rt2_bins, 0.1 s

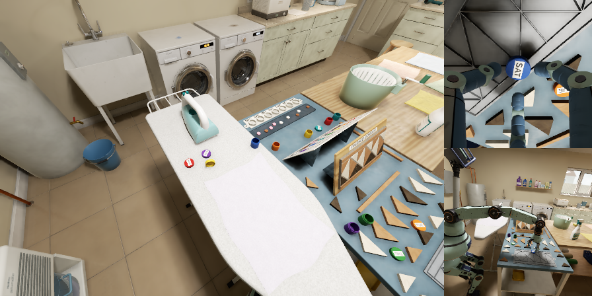R 602 -313 53, -1 0 -100, 9 100 0, 47, tips 0 -32 147, 28 16 147, -27 16 147. Base. Camera 38 256 665, 51 38 -77, 60 -80 0

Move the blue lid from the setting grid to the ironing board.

0 128 128 128 128 128 128 169 128 128 128 128 128 128 128 128 128 128 128 128
